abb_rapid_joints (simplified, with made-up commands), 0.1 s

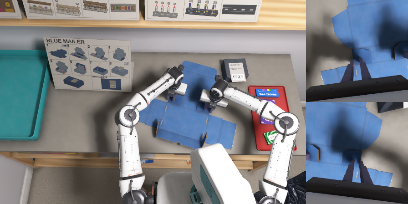R joints 108 18 -118 79 112 -73 69, 524 -97 822, 0 0 -100, -26 -97 0, 20. L joints 102 13 -113 61 110 -78 28, 578 100 823, 0 0 -100, -26 -96 0, 20. Torso joints 257. Base. Camera 8 183 2127, 39 1 -92, 4 -100 1
T_ROB_R: MoveAbsJ [107.6,17.9,-117.5,79.3,111.6,-72.6,68.9], v10, fine, tool0;
T_ROB_R: g_MoveTo 20.0;
T_ROB_L: MoveAbsJ [101.5,12.9,-112.6,60.9,110.1,-78.3,28.5], v10, fine, tool0;
T_ROB_L: g_MoveTo 20.3;
Set_torso [257.1];
Set_base [0.0,0.0,0.0];

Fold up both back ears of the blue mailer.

T_ROB_R: MoveAbsJ [111.0,21.2,-116.3,81.3,112.9,-76.0,67.7], v200, fine, tool0;
T_ROB_R: g_MoveTo 19.9;
T_ROB_L: MoveAbsJ [104.7,14.4,-112.3,60.3,111.9,-81.4,26.2], v200, fine, tool0;
T_ROB_L: g_MoveTo 20.2;
Set_torso [258.0];
Set_base [0.2,0.0,0.0];
